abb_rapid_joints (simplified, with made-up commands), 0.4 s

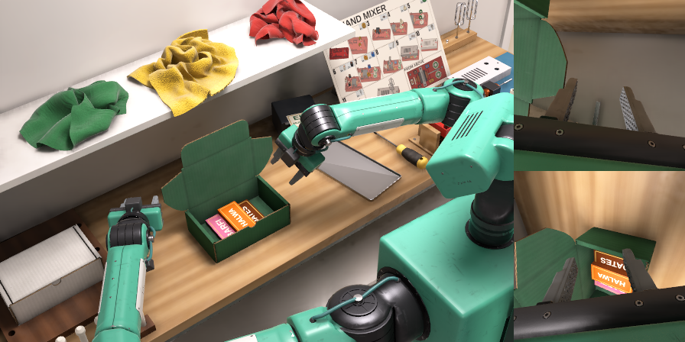R joints 87 16 -80 100 -118 86 -23, 616 61 136, 46 18 -87, -84 -23 -49, 58. L joints 82 79 -86 105 -92 19 0, 685 407 159, 83 -41 -37, 45 90 -1, 55. Torso joints 575. Base. Camera -438 685 1211, 67 -35 -66, -51 -86 -6
T_ROB_R: MoveAbsJ [86.8,15.6,-79.8,100.5,-117.9,85.9,-22.7], v10, fine, tool0;
T_ROB_R: g_MoveTo 57.6;
T_ROB_L: MoveAbsJ [81.9,78.5,-85.9,104.9,-92.3,18.5,-0.1], v10, fine, tool0;
T_ROB_L: g_MoveTo 54.9;
Set_torso [574.8];
Set_base [0.0,0.0,0.0];

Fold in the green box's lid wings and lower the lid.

T_ROB_R: MoveAbsJ [81.3,20.9,-75.1,107.5,-131.2,85.7,10.7], v100, fine, tool0;
Set_base [0.0,-0.1,0.0];
